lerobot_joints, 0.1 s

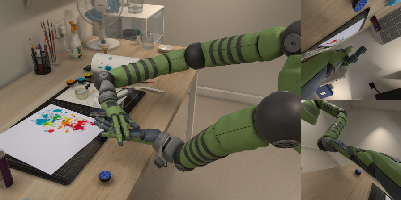R joints 78 93 85 76 -41 78 -89, 574 -408 32, 7 54 -84, 18 82 54, 29, tips 63 122 84, 28 163 112, 5 170 122. L joints -29 100 18 71 -29 -78 160, 579 -391 192, 36 -40 84, -48 69 53, 31, tips 62 -122 85, 27 -162 112, 4 -174 119. Torso joints 475. Camera 821 330 646, -37 -78 -50, -90 43 1
{"right_j1.pos": 77.6, "right_j2.pos": 92.7, "right_j3.pos": 85.0, "right_j4.pos": 75.7, "right_j5.pos": -40.9, "right_j6.pos": 78.2, "right_j7.pos": -89.4, "right_grip.pos": 25, "right_thumb_x.pos": 62.8, "right_thumb_y.pos": 122.3, "right_thumb_z.pos": 84.4, "right_index_x.pos": 27.9, "right_index_y.pos": 162.9, "right_index_z.pos": 111.6, "right_middle_x.pos": 4.6, "right_middle_y.pos": 170.2, "right_middle_z.pos": 121.8, "left_j1.pos": -28.9, "left_j2.pos": 99.6, "left_j3.pos": 17.9, "left_j4.pos": 70.9, "left_j5.pos": -29.3, "left_j6.pos": -78.4, "left_j7.pos": 160.3, "left_grip.pos": 26, "left_thumb_x.pos": 61.8, "left_thumb_y.pos": -122.3, "left_thumb_z.pos": 84.8, "left_index_x.pos": 26.7, "left_index_y.pos": -162.1, "left_index_z.pos": 112.5, "left_middle_x.pos": 3.6, "left_middle_y.pos": -174.2, "left_middle_z.pos": 118.6, "t1.pos": 474.6}

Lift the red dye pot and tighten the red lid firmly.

{"right_j1.pos": 80.7, "right_j2.pos": 94.6, "right_j3.pos": 83.7, "right_j4.pos": 79.6, "right_j5.pos": -45.0, "right_j6.pos": 71.2, "right_j7.pos": -86.1, "right_grip.pos": 12, "right_thumb_x.pos": 62.6, "right_thumb_y.pos": 122.4, "right_thumb_z.pos": 84.4, "right_index_x.pos": 23.9, "right_index_y.pos": 153.9, "right_index_z.pos": 120.7, "right_middle_x.pos": 1.6, "right_middle_y.pos": 167.1, "right_middle_z.pos": 125.9, "left_j1.pos": -29.1, "left_j2.pos": 98.0, "left_j3.pos": 19.5, "left_j4.pos": 71.1, "left_j5.pos": -28.4, "left_j6.pos": -78.7, "left_j7.pos": 159.9, "left_grip.pos": 13, "left_thumb_x.pos": 62.7, "left_thumb_y.pos": -121.8, "left_thumb_z.pos": 84.7, "left_index_x.pos": 27.0, "left_index_y.pos": -155.1, "left_index_z.pos": 120.4, "left_middle_x.pos": 4.2, "left_middle_y.pos": -167.8, "left_middle_z.pos": 125.9, "t1.pos": 474.8}
